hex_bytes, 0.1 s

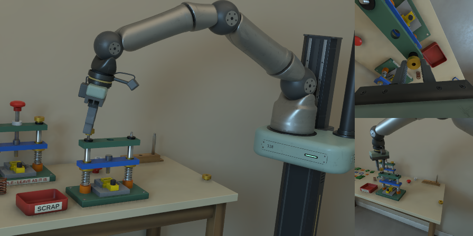R -209 307 1327, -18 98 -1, 6 0 -100, 29. Base. Camera 1304, 2 19 98, 100 -9 0

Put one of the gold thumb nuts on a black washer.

807801823800800800FFF800800800
